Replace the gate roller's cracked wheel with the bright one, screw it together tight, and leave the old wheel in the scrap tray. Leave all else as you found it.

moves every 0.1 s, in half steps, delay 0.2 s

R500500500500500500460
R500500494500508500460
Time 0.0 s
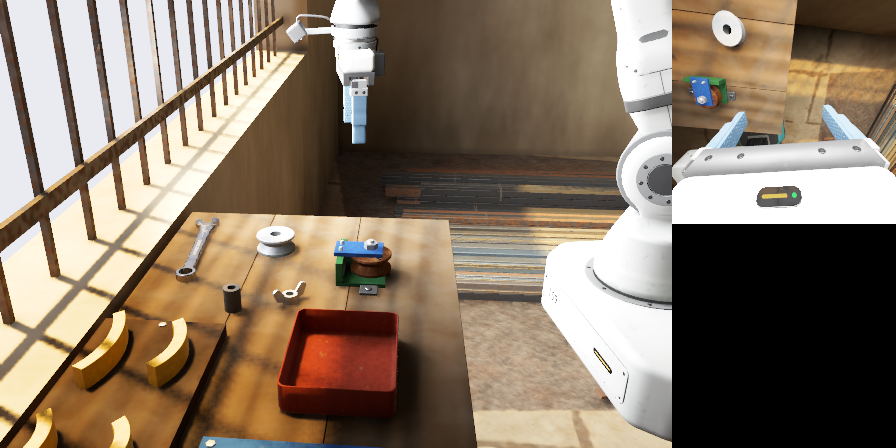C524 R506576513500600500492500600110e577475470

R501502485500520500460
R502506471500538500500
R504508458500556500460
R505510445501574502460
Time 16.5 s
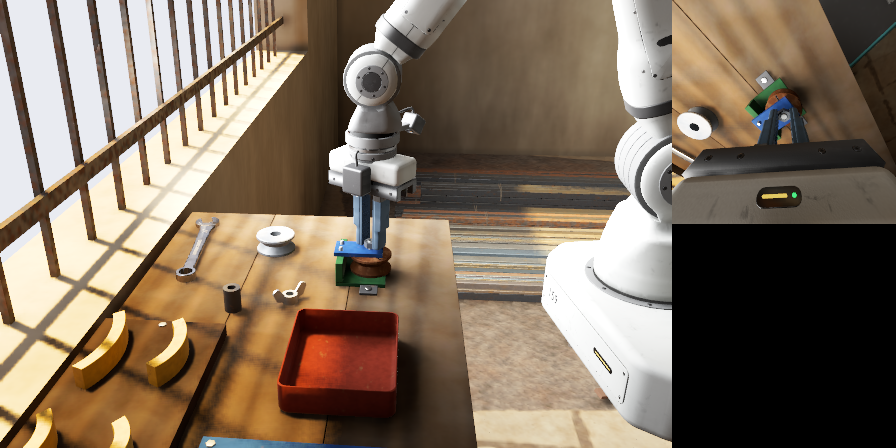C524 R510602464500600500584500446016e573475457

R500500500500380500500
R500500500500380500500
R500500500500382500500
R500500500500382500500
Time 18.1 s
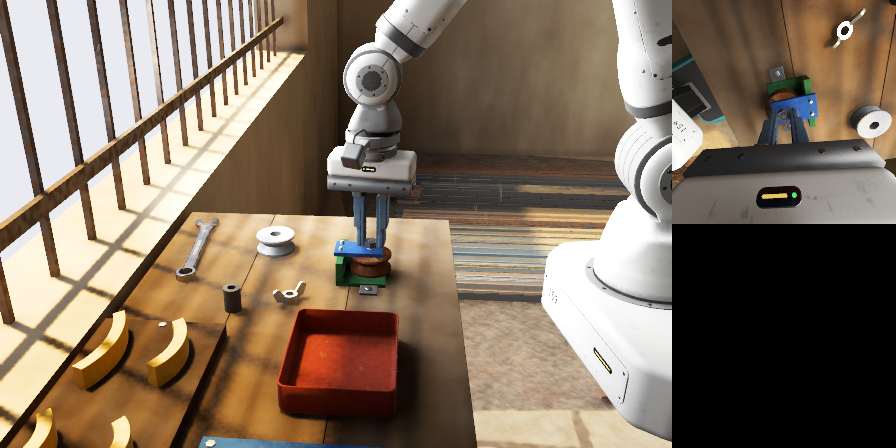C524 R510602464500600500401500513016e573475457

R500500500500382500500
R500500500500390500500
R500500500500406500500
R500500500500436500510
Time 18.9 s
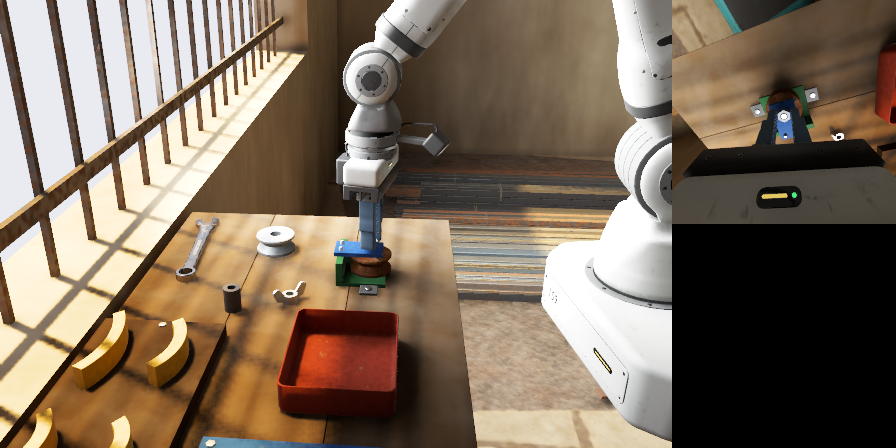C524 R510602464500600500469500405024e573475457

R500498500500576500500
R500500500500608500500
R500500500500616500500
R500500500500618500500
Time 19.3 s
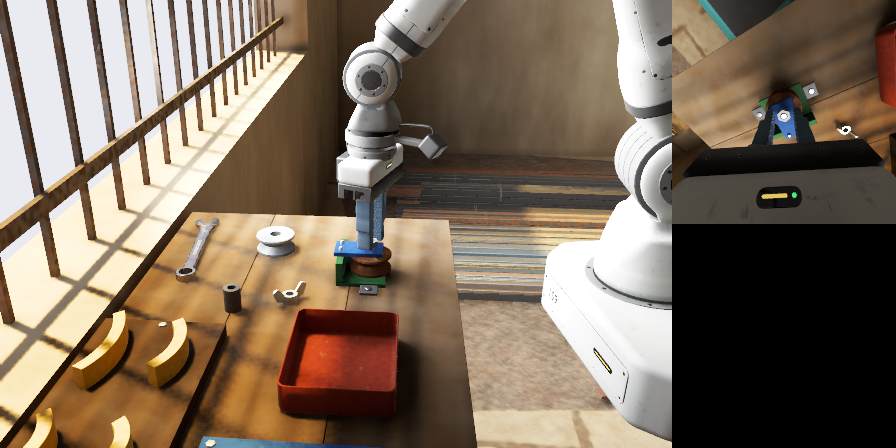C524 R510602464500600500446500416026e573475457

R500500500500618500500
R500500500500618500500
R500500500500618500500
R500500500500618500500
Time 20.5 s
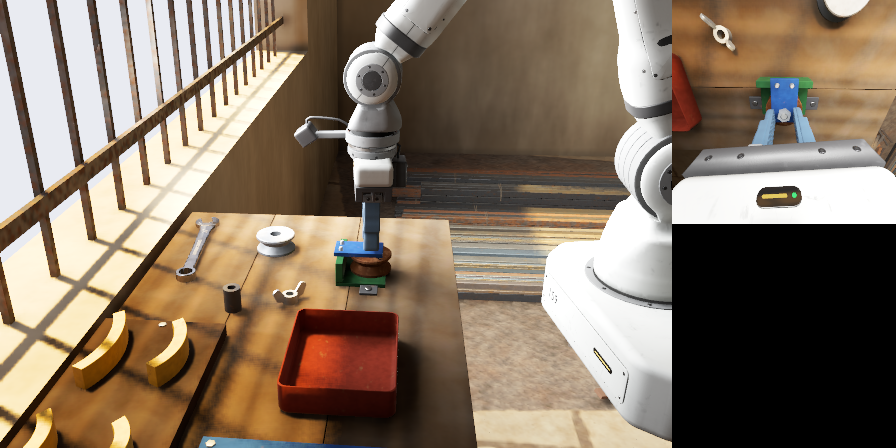C524 R510602464500600500501500600026e573475457

R500500500498618501500
R500500500500618500500
R500500500500618500500
R500498500498618501500
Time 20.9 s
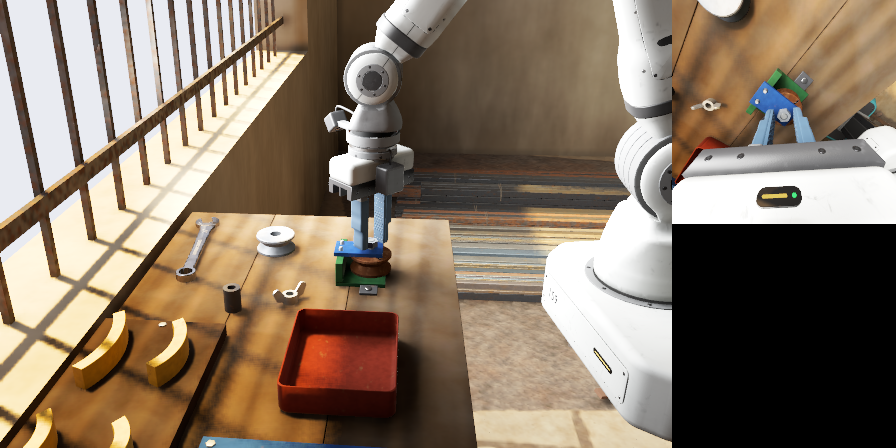C524 R510602464500600500585500553026e573475457

R500498500498618501500
R500500500500610500500
R500500500500594500500
R500500500500566500500
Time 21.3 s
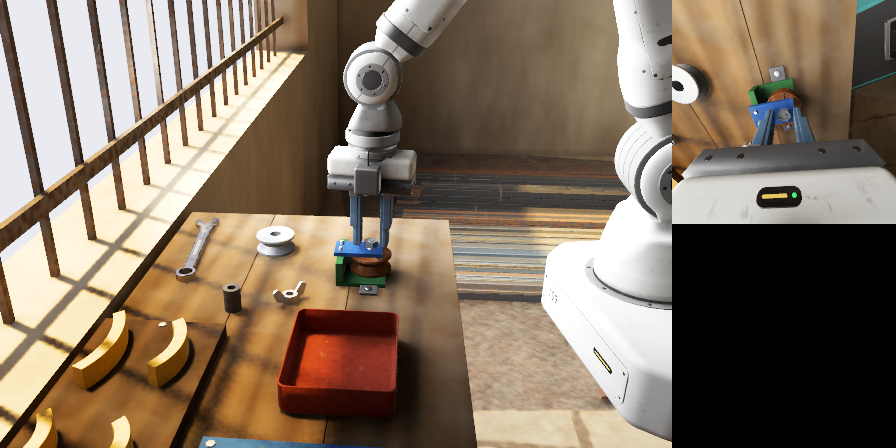C524 R510602464500600500594500467026e573475457

R500500500500530500500
R500500500
hold
hold
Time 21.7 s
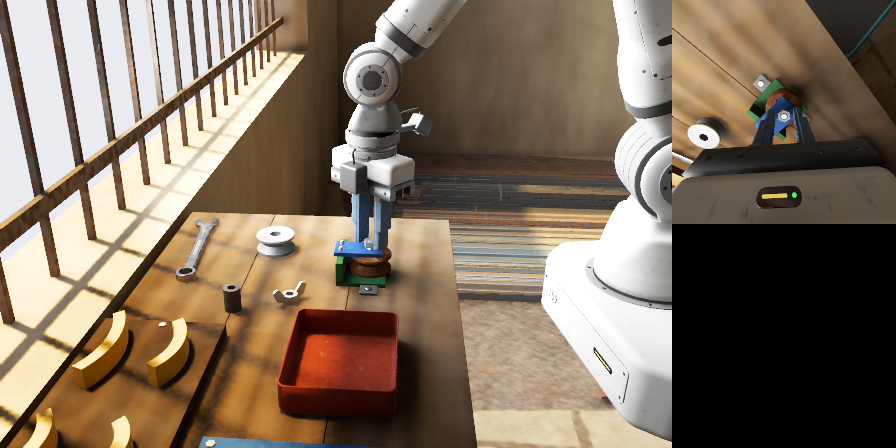C524 R510602464500600500567500426026e573475457

R500500500500500500485
hold
hold
hold
hold
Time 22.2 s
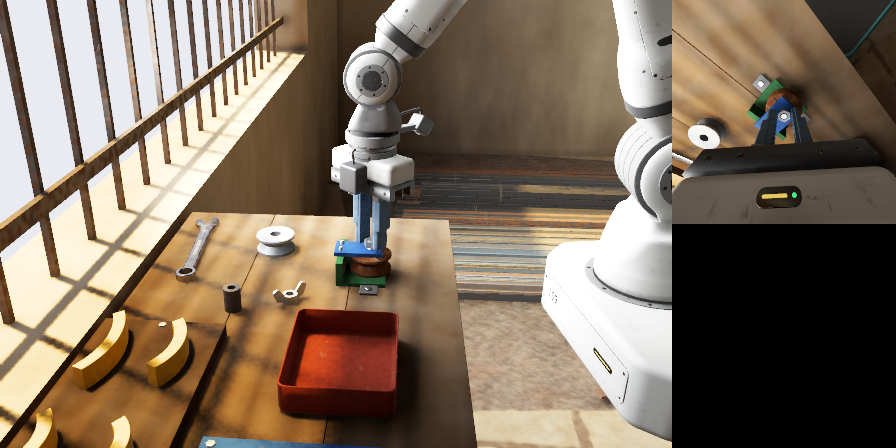C524 R510602464500600500567500426018e573475457

hold
R500500500500472500494
R500500500500426500500
R500500500500394500500
R500500500500382500500
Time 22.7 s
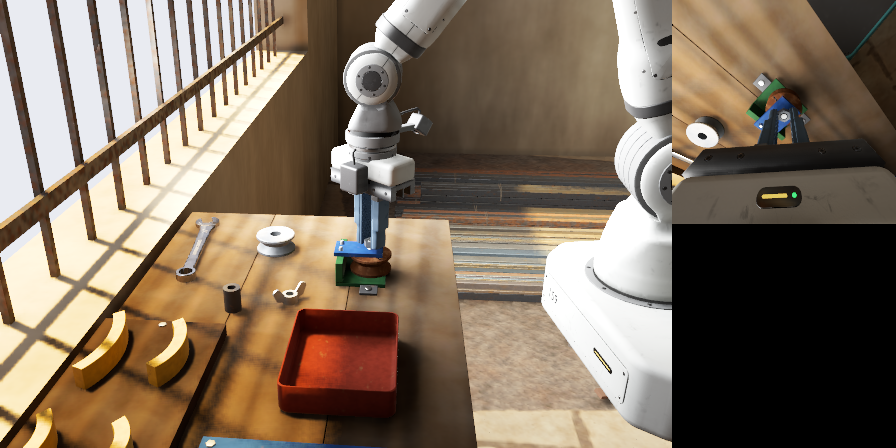C524 R510602464500600500573500431016e573475457

R500500500500382500500
R500500500500382500500
R500500500502382499500
R500500500502382499500
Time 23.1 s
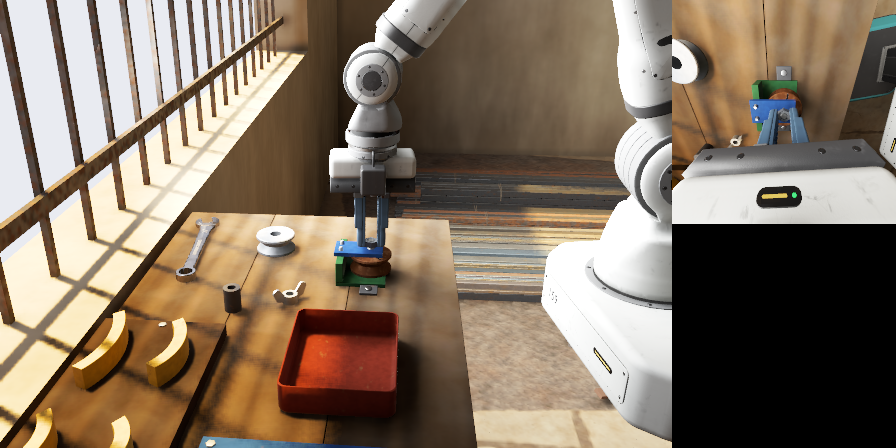C524 R510602464500600500600500509016e573475457

R500500500500382500500
R500500500500382500500
R500500500500380500500
R500500500500380500500
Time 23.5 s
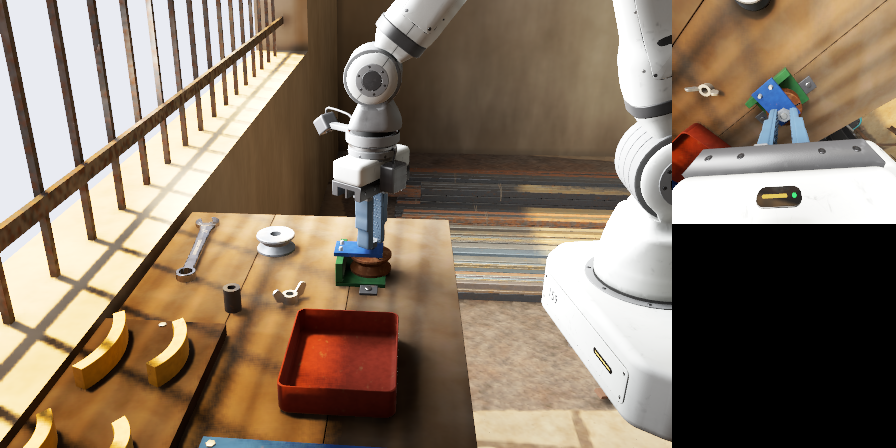C524 R510602464500600500555500583016e573475457

R500500500501382502500
R500500500501382502500
R500500500502382499500
R500500500502382499500
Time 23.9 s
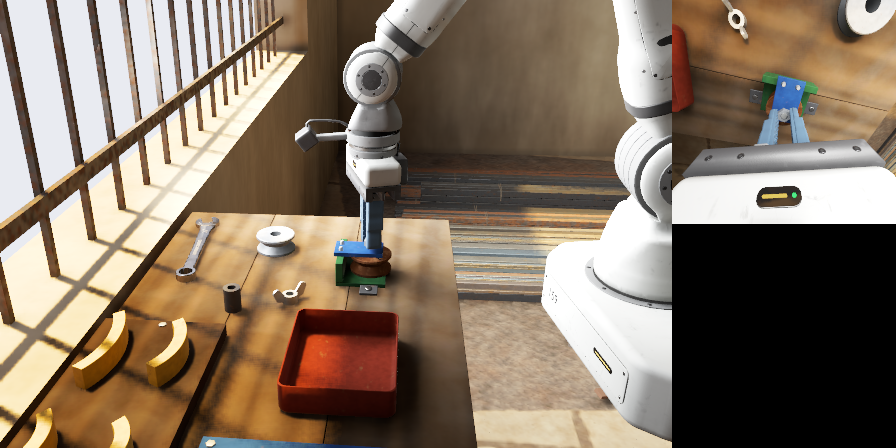C524 R510602464500600500480500598016e573475457

R500500500503382501500
R500500500501382502500
R500500500500382500500
R500500500502382499500
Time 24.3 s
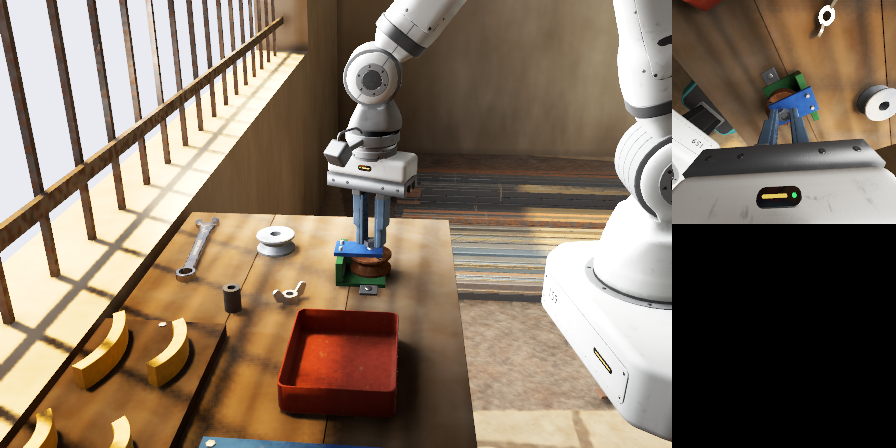C524 R510602464500600500406500535016e573475457

R500500500500380500500
R500500500500380500500
R500500500500390500500
R500500500500408500500
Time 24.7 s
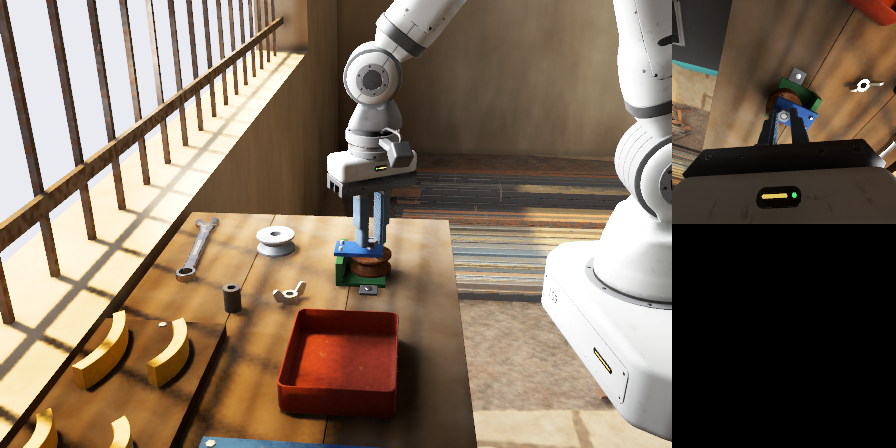C524 R510602464500600500414500449016e573475457

R500500500500436500510
R500500500500470500500
hold
hold
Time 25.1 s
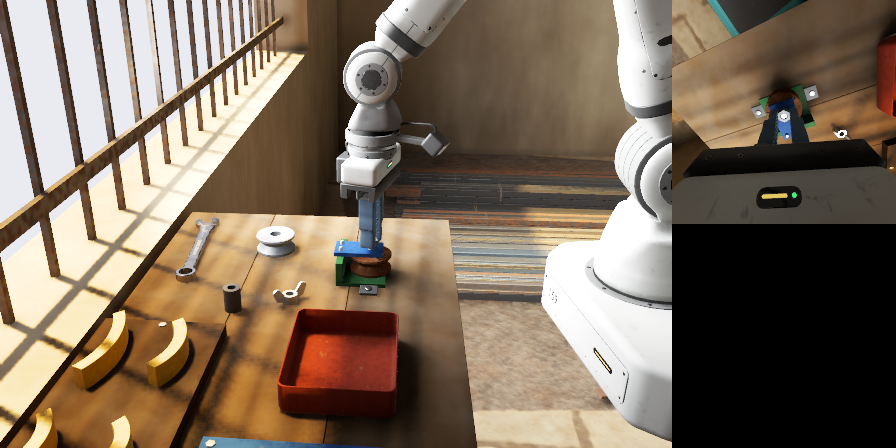C524 R510602464500600500466500406016e573475457

hold
hold
R500498500500526500500
R500498500500574500500
R500500500500608500500
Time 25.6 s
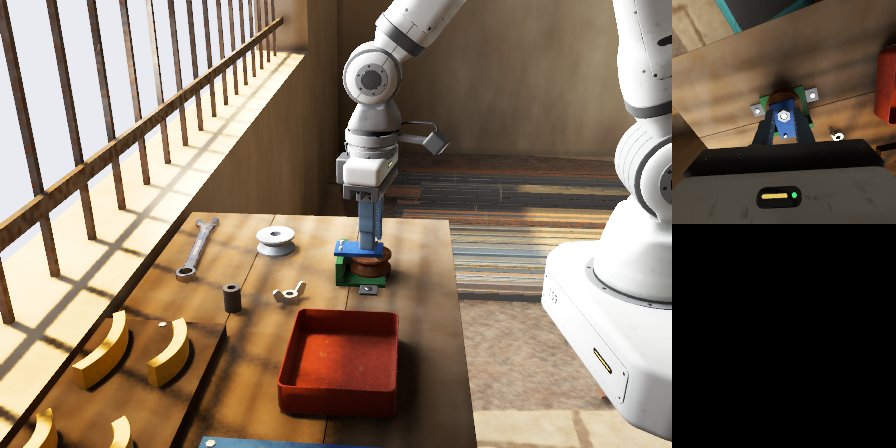C524 R510602464500600500469500405026e573475457

R500500500500618500500
R500500500500618500500
R500500500500618500500
R500500500500618500500
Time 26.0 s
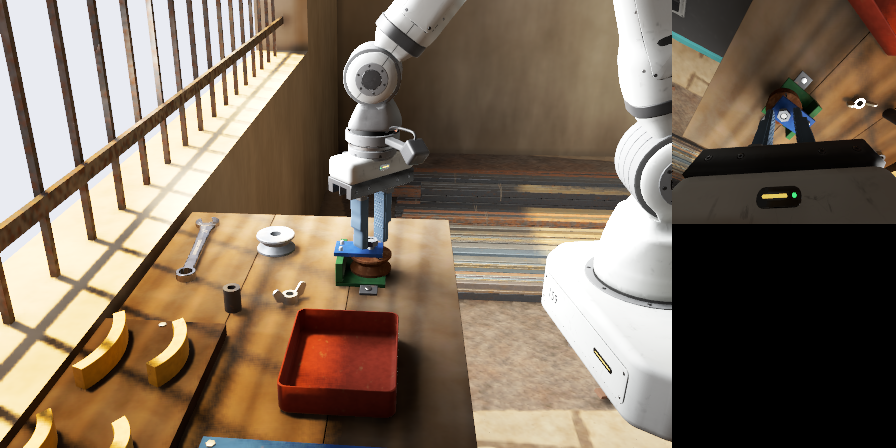C524 R510602464500600500415500447026e573475457

R500500500500618500500
R500500500500618500500
R500500500500618500500
R500500500498618501500
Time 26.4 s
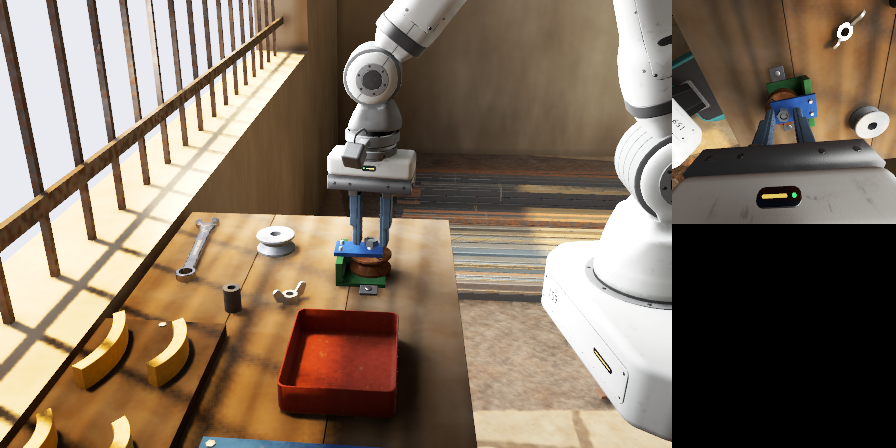C524 R510602464500600500406500533026e573475457

R500498500498618501500
R500498500500620500500
R500500500500620500500
R502500499498618501500
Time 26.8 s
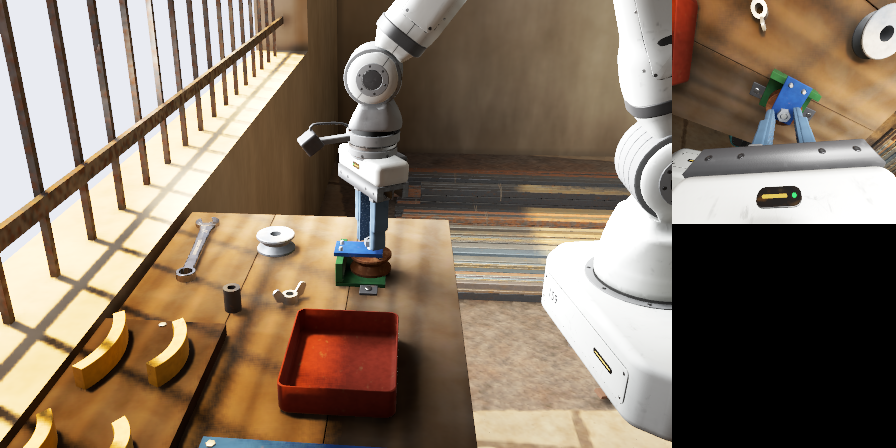C524 R510602464500600500467500594026e573475457

R502500499498618501500
R500500500500618500500
R498500501500618500500
R500500500498618501500
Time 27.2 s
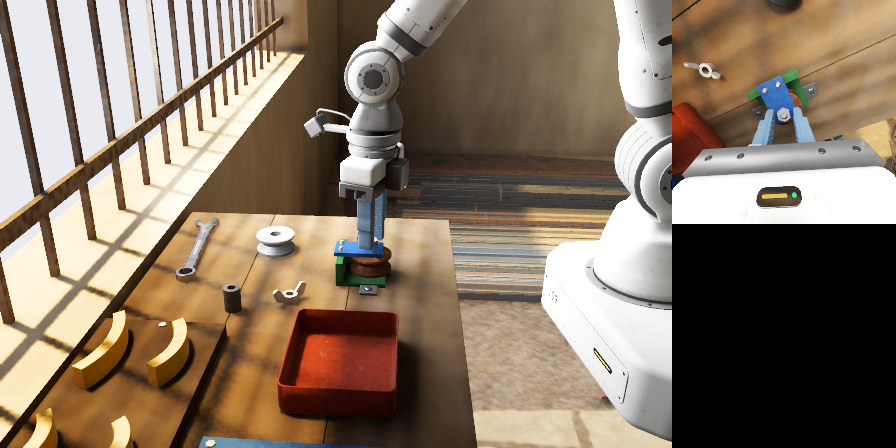C524 R510602464500600500544500590026e574475457

R500500500498618501500
R500500500500618500500
R500500500500618500500
R500498500498610501500
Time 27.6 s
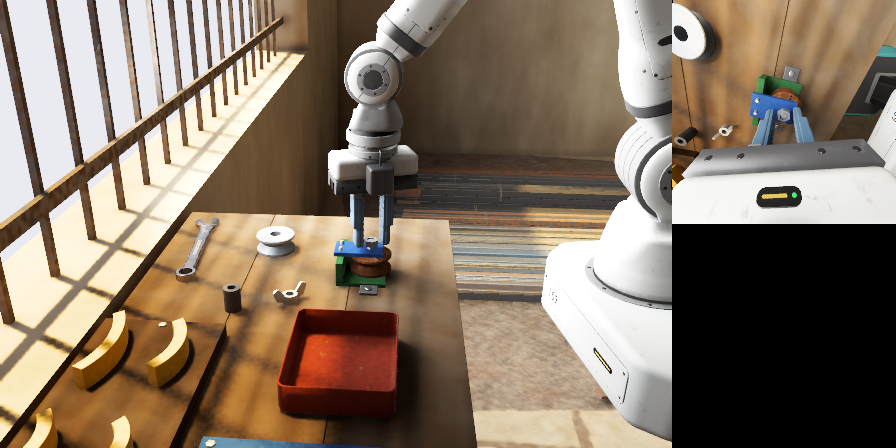C524 R510602464500600500599500511026e573475457

R500498500498594501500
R500500500500564500485
R500500500500530500500
hold
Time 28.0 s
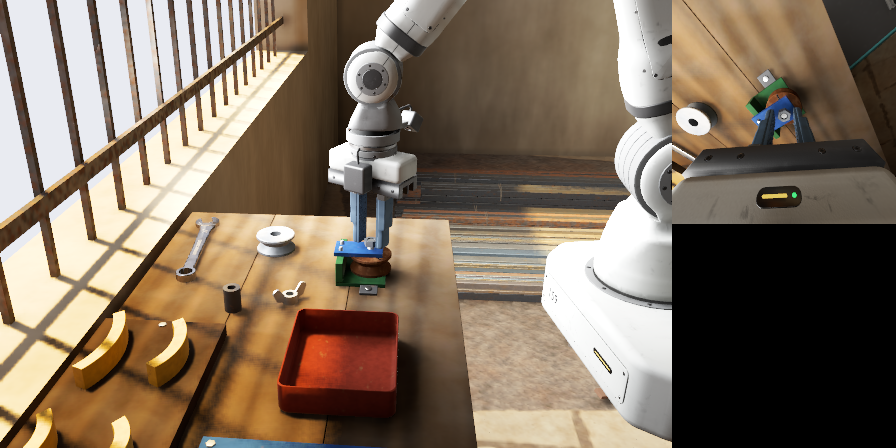C524 R510602464500600500576500435026e574475457

hold
hold
hold
hold
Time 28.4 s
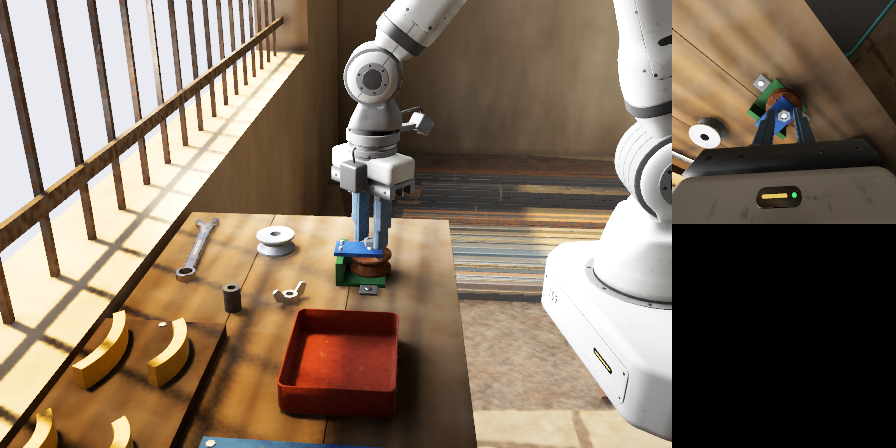C524 R510602464500600500567500426026e574475457

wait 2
R500500500500500500494
R500500500500472500500
R500500500502426499500
R500500500502394499500
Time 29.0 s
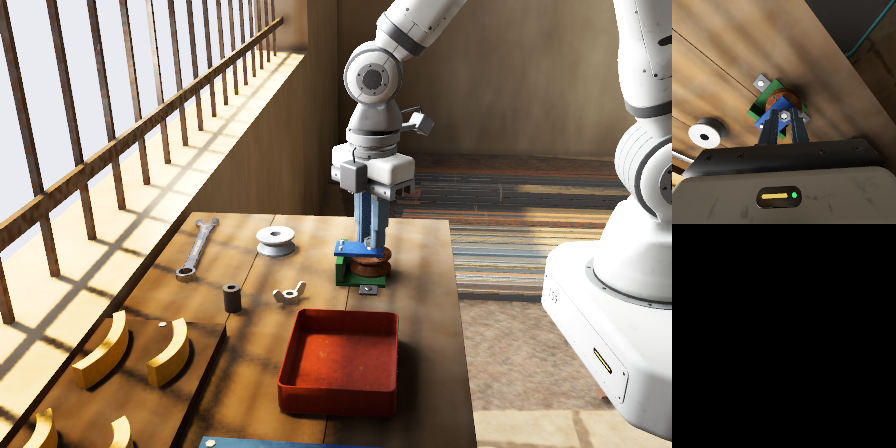C524 R510602464500600500567500426016e574475457

R500500500500382500500
R500500500500382500500
R500500500502382499500
R500500500502382499500
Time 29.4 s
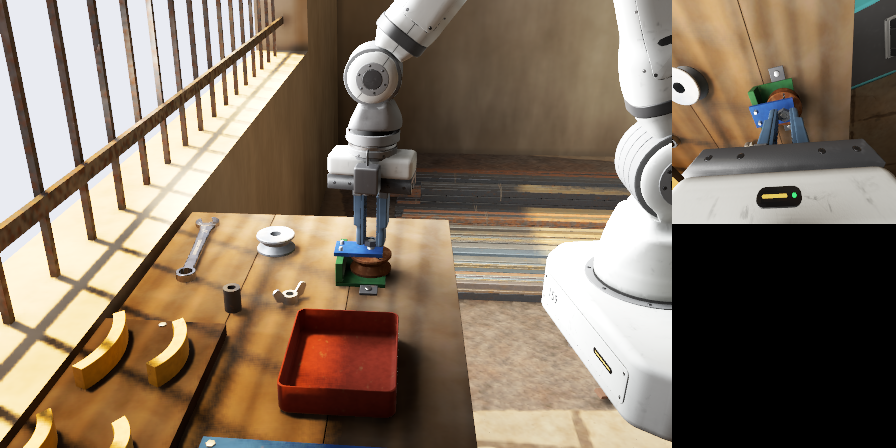C524 R510602464500600500599500487016e574475457

R500500500500382500500
R500500500500382500500
R500500500502382499500
R500500500502382499500
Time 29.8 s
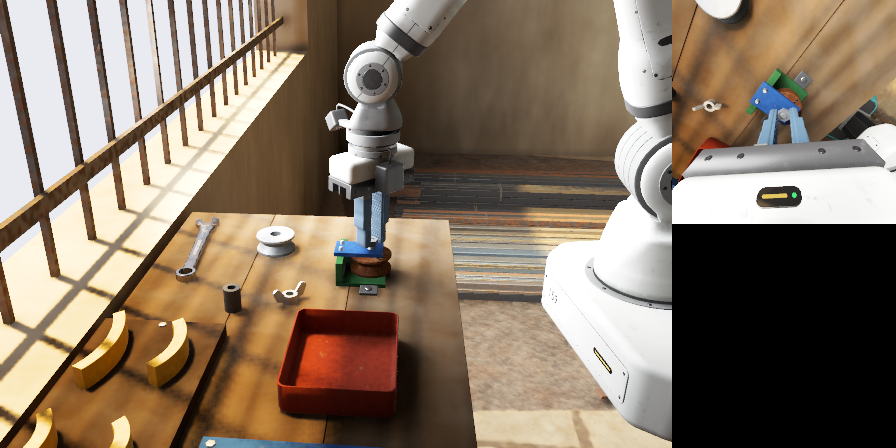C524 R510602464500600500572500569016e574475457

R500500500500380500500
R500500500500380500500
R500500500503382501500
R500500500503382501500
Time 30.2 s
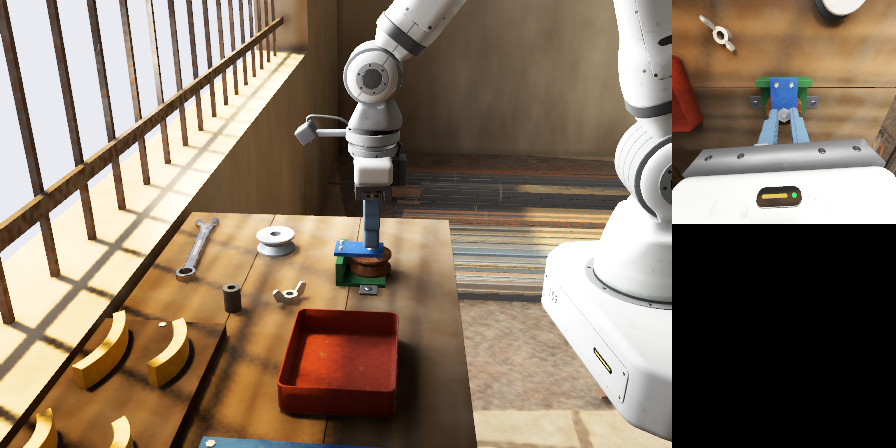C524 R510602464500600499491501600016e574475457

R500500500502382499500
R500500500502382499500
R500500500500382500500
R500500500500382500500
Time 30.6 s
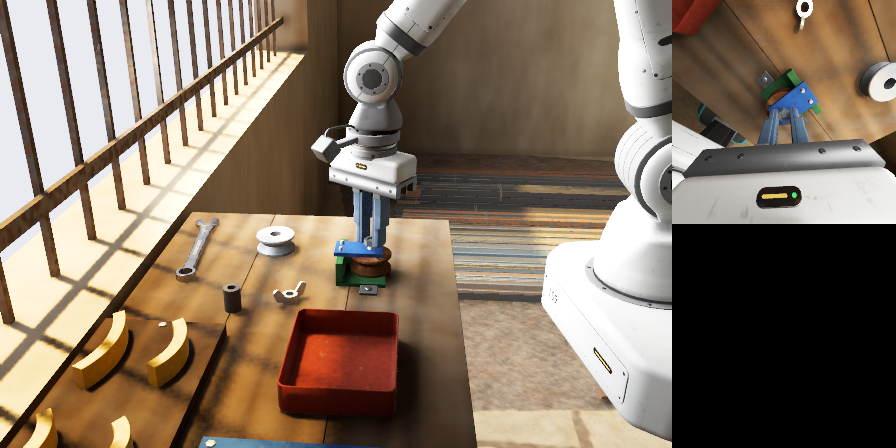C524 R510601464500600500423500564016e574475457

R500500500501382502500
R500500500500382500500
R500500500502380499500
R500500500501390502500
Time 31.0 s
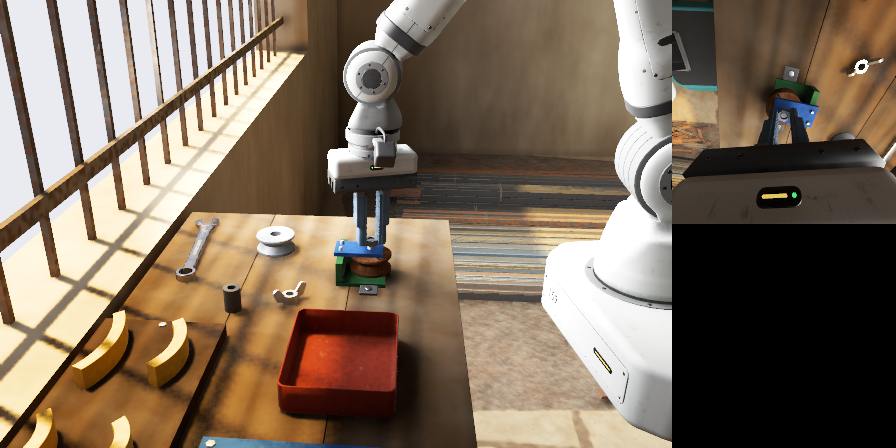C524 R510601464500600500405500469016e574475457

R502500499500406500500
R500498500500436500500
R500496500500470500500
hold
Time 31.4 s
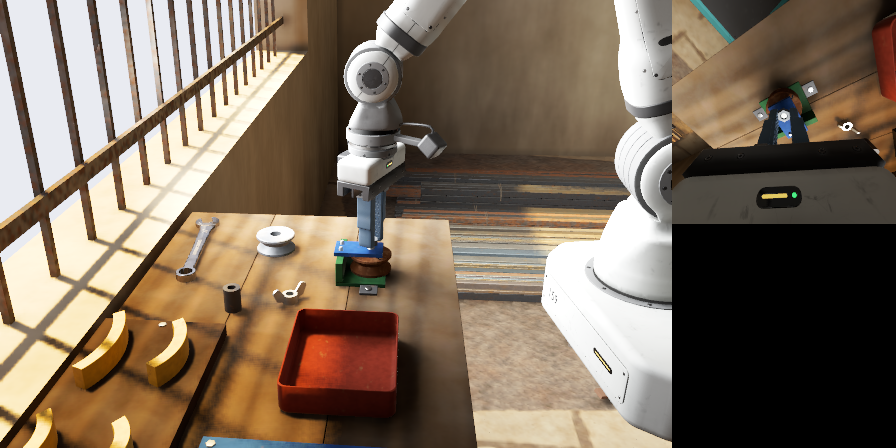C524 R510601464500600500457500410016e574475457

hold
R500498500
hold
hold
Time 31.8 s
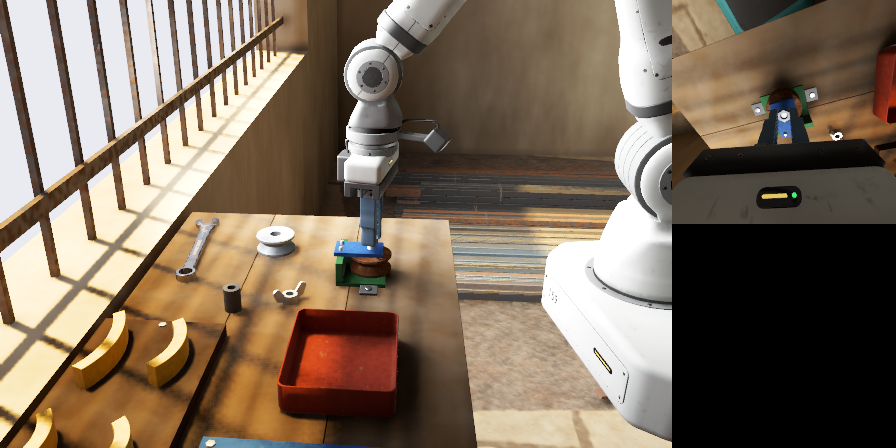C524 R510601464500600500470500405016e574474457

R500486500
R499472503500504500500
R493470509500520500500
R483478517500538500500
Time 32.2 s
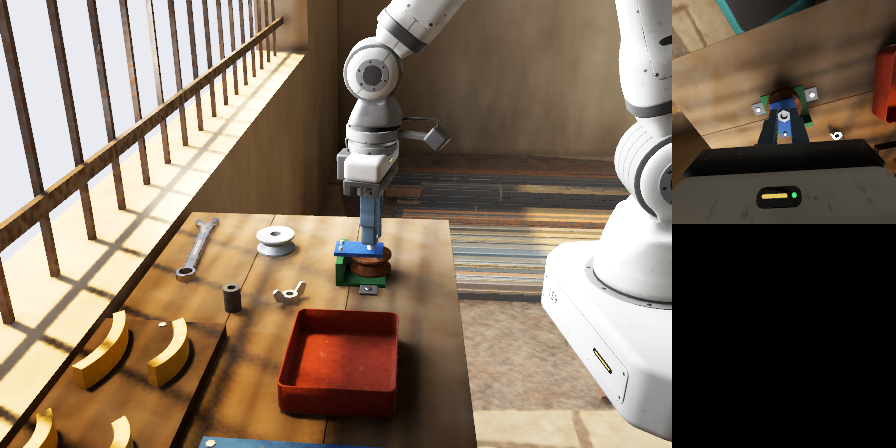C524 R510600464500600500469500405016e575474457

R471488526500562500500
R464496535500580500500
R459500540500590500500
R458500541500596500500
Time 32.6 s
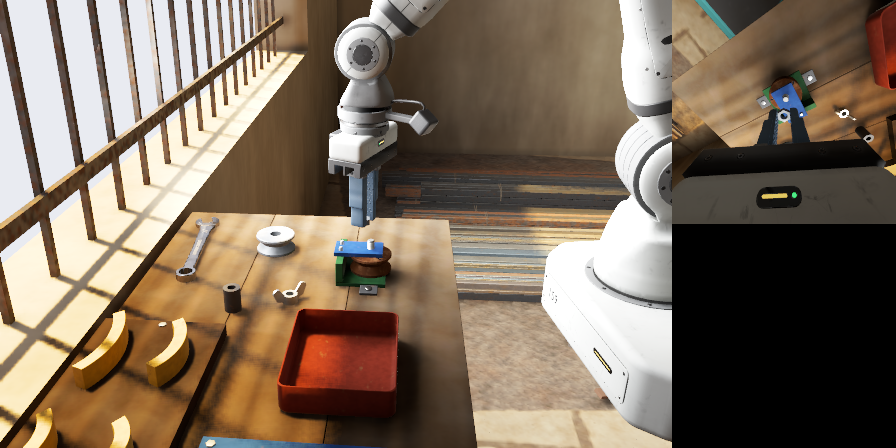C524 R507595468500600500444500417017e576474458

R458500541500596500500
R459502539500590500500
R466514534501576502500
R475528524501560502500
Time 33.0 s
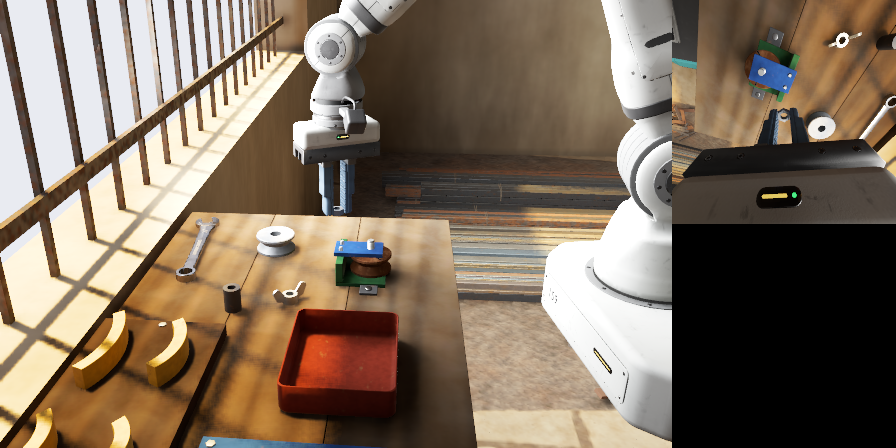C524 R498595476500600500406500465016e568477462

R484550514500536500500
R494566507500516500500
R499562503
R500546500
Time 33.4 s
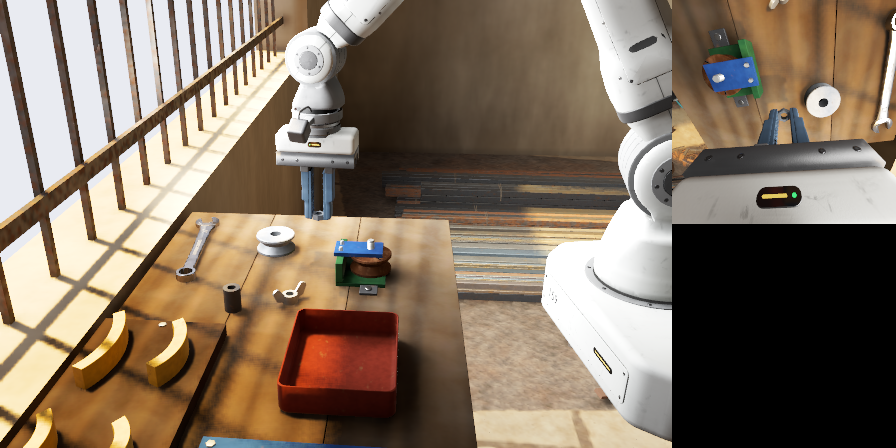C524 R491601482500600500402500519016e559481465

R500532500
R500520500
R502510499
hold
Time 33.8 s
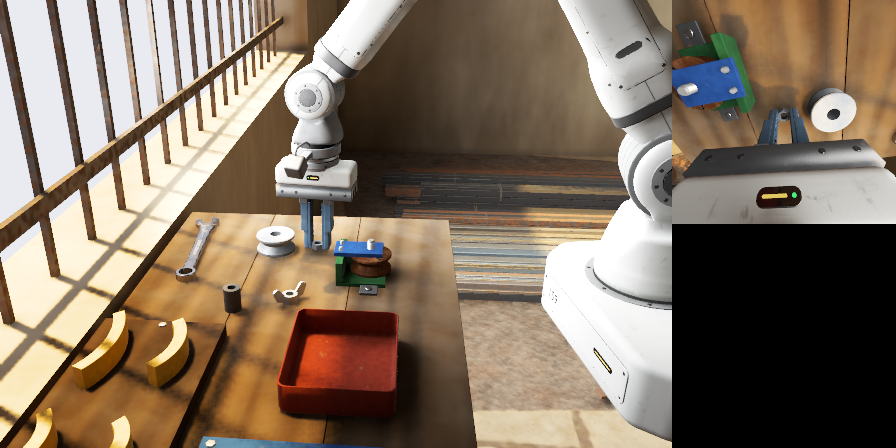C524 R491612482500600500402500521016e553485467

hold
R500500500
hold
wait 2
R500500500500500500512
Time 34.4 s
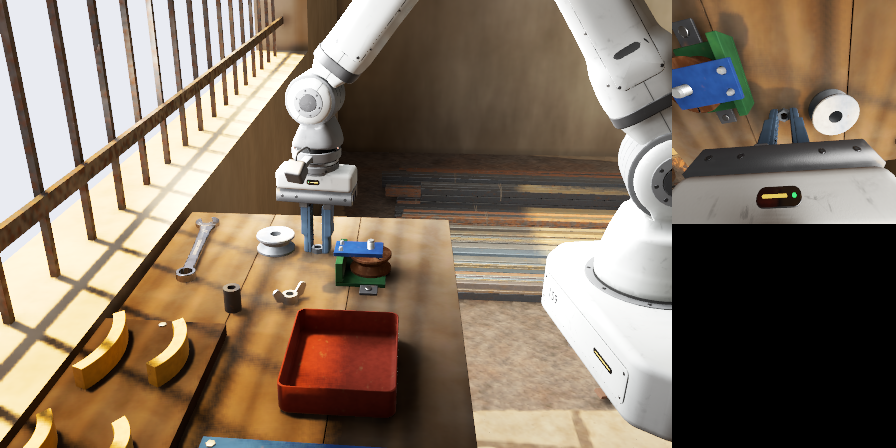C524 R491613482500600500402500521016e552485467

hold
hold
hold
R500494500
R500480500
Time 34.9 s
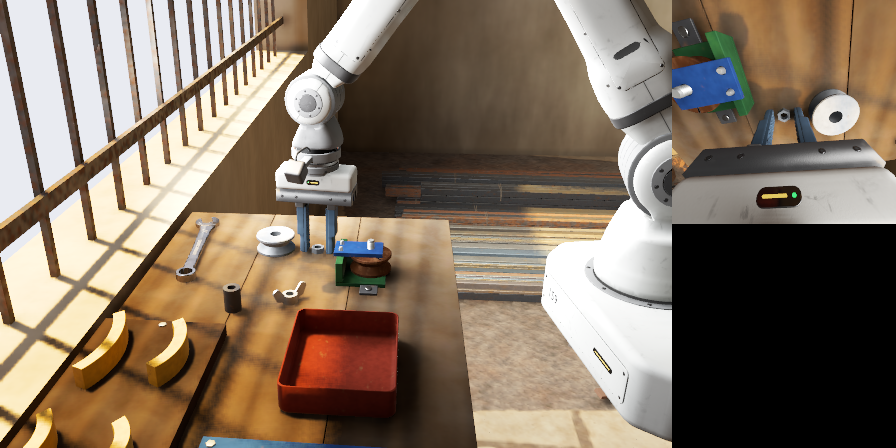C524 R491613482500600500402500521028e552485467

R502460499
R504438499500504500500
R504428494500514500521
R512436485500534500500
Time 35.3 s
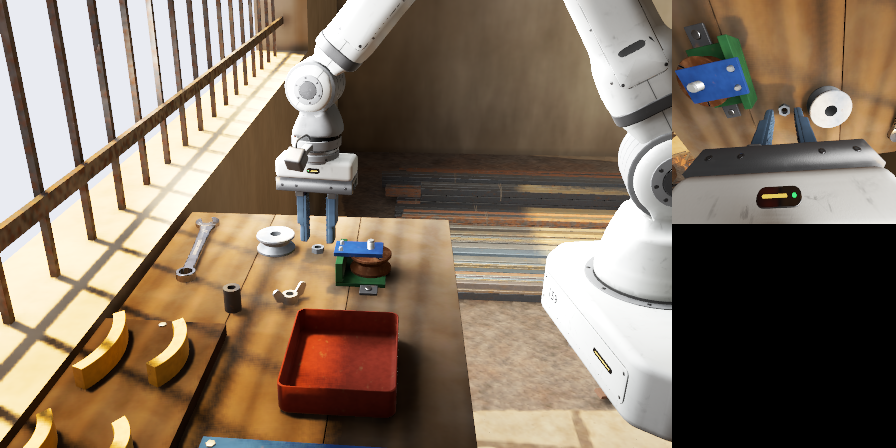C524 R491607482500600500402500521028e555483466

R519454476500556500500
R529478468500578500500
R532494460499592498500
R534500458497598499500
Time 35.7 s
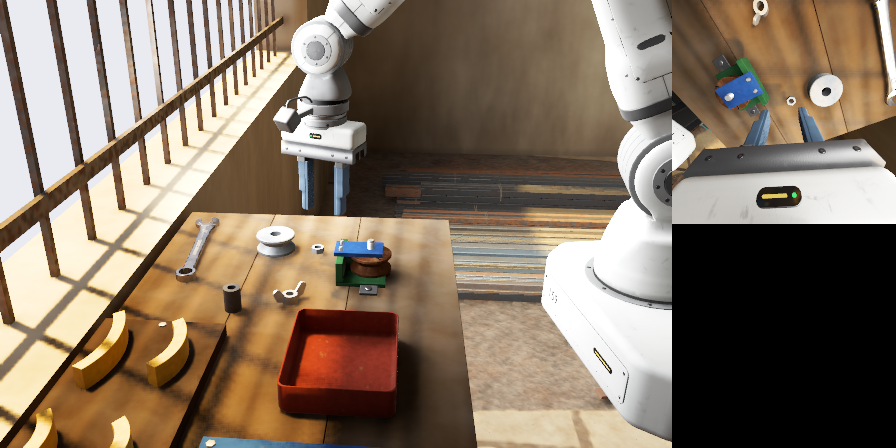C524 R494595479499600500414499551046e565478463

R534500460498596501500
R531500463500590500500
R526504467500580500500
R521514475498562501500
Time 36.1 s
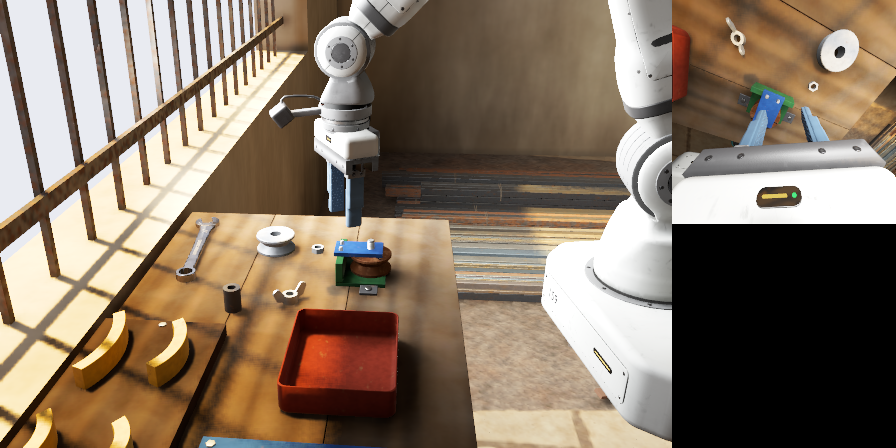C524 R502595470500600500469500595049e571475459

R515526484498540501500
R506536493499520498500
R501538497
R500530500
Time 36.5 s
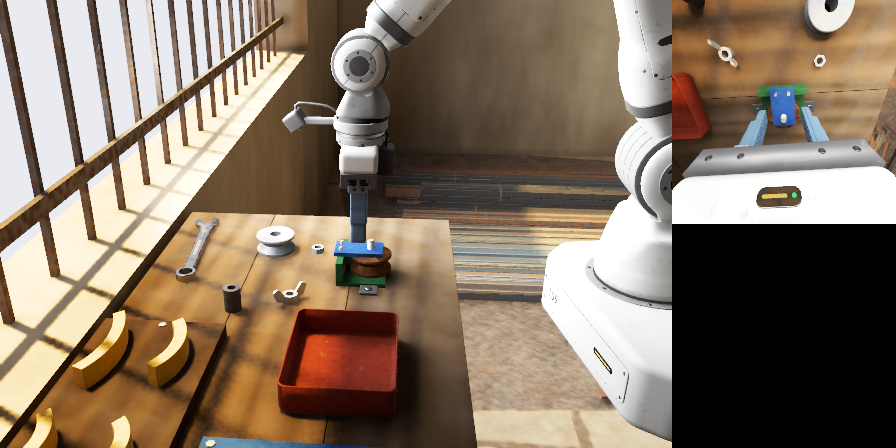C524 R506599465500600500510500600049e573475457

R500518500498500501482
hold
hold
hold
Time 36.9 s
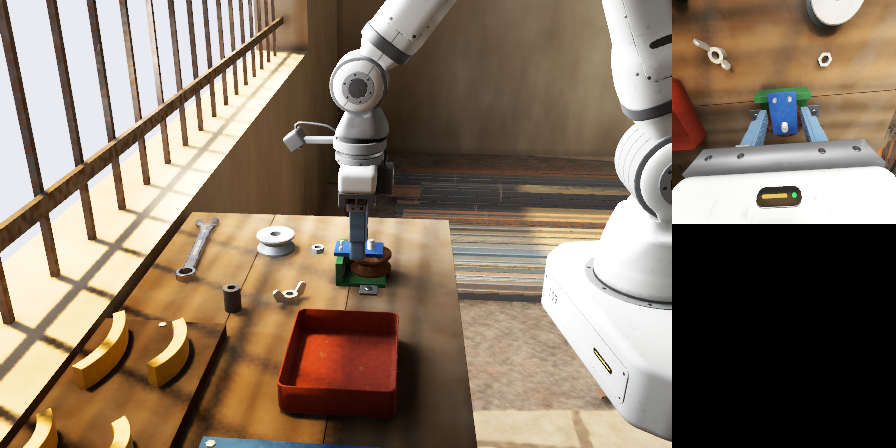C524 R506605465500600500511500599043e568476458

hold
R500500500500500500492
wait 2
R500484500
R500468500
R494456500
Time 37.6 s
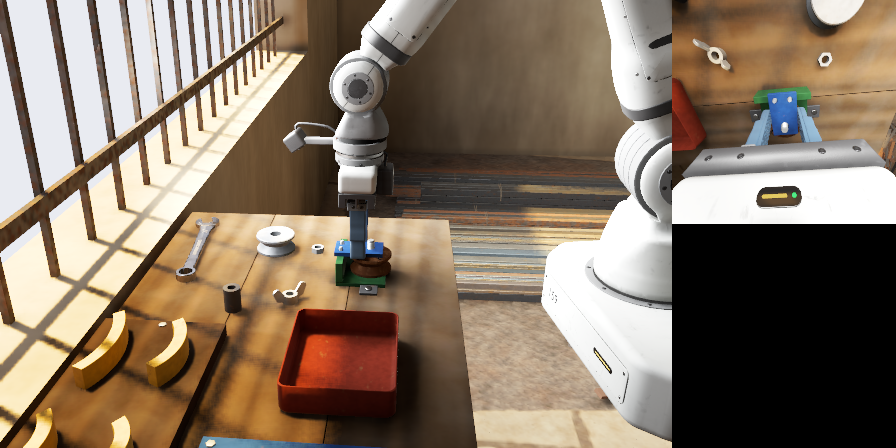C524 R506605465500600499511501599037e568477458

R480454499
R452468498
R429488498
R421510499
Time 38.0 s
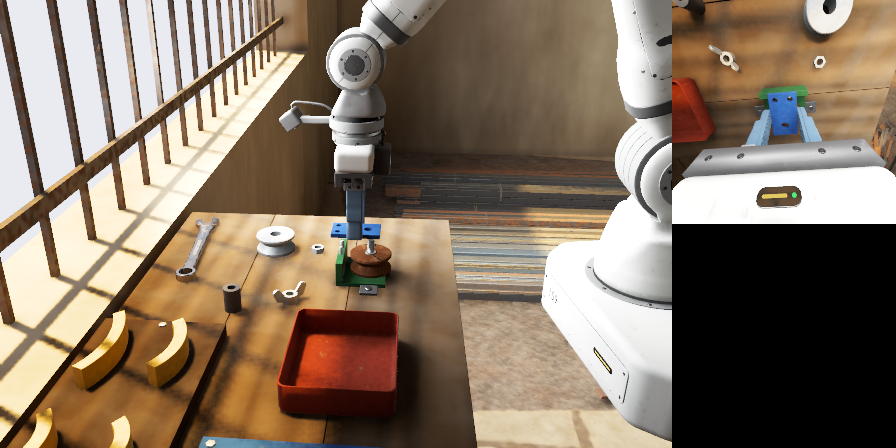C524 R504596465500600499511501599037e573475457

R429526498
R454548498501500502500
R478564499
R494560500
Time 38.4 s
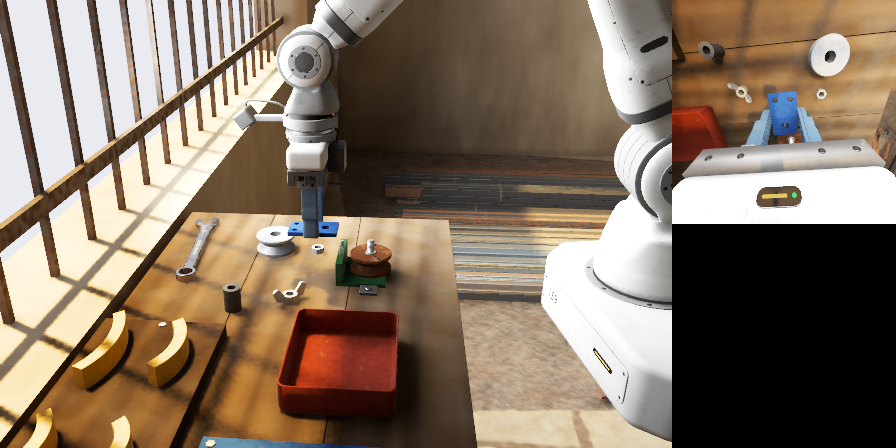C524 R489598464501600499511500599037e560480458

R500548500
R502532499
R501520502
R501508502
